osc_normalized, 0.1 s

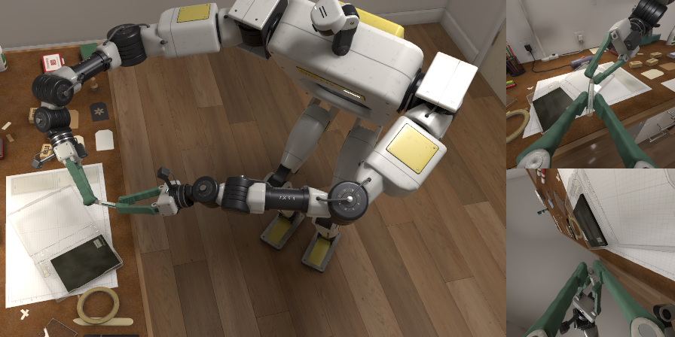R 755 -414 99, 40 80 -45, -46 -25 -85, 12. L 721 -328 101, 44 -82 -36, -89 -36 -26, 11. Camera 1369 333 1386, -58 -26 -77, -50 86 9

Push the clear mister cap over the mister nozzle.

[0.005, -0.013, 0.000, 0.000, 0.000, 0.000, 0.99, 0.000, 0.000, 0.000, 0.000, 0.000, 0.000, 1.00]
